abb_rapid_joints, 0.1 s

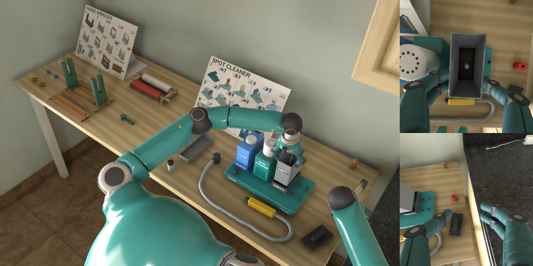R joints 74 112 -32 129 -96 69 -32, 491 -364 251, 64 -8 -77, -12 -99 0, 51, tips 0 -35 145, 12 34 146, -12 34 146. L joints 130 20 -86 54 -83 84 -28, 604 -89 178, 25 1 -97, 0 -100 -1, 52, tips 0 34 145, 12 -35 146, -12 -35 146. Torso joints 414. Base. Camera -340 -430 1219, 56 46 -69, 63 -78 0
T_ROB_R: MoveAbsJ [74.4,112.3,-32.2,128.6,-95.7,69.1,-32.5], vmax, fine, tool0;
T_ROB_R: g_MoveTo 51.1;
T_ROB_R: Set_thumb [0.0,-34.5,145.5];
T_ROB_R: Set_index [11.5,33.8,146.3];
T_ROB_R: Set_middle [-11.5,33.7,146.2];
T_ROB_L: MoveAbsJ [129.8,19.8,-85.6,54.1,-83.0,84.2,-27.9], vmax, fine, tool0;
T_ROB_L: g_MoveTo 51.6;
T_ROB_L: Set_thumb [0.0,34.1,145.0];
T_ROB_L: Set_index [11.5,-34.6,146.3];
T_ROB_L: Set_middle [-11.5,-34.6,146.4];
Set_torso [413.7];
Set_base [0.0,0.0,0.0];

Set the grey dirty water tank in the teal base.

T_ROB_R: g_MoveTo 51.9;
T_ROB_R: Set_thumb [0.0,-34.8,145.5];
T_ROB_R: Set_index [11.5,34.1,146.3];
T_ROB_R: Set_middle [-11.5,33.9,146.2];
T_ROB_L: MoveAbsJ [129.4,19.5,-85.7,53.8,-83.3,83.9,-27.8], vmax, fine, tool0;
T_ROB_L: g_MoveTo 37.0;
T_ROB_L: Set_thumb [0.0,6.0,135.5];
T_ROB_L: Set_index [11.5,-10.7,140.3];
T_ROB_L: Set_middle [-11.5,-10.7,140.5];
Set_base [0.0,0.1,0.0];
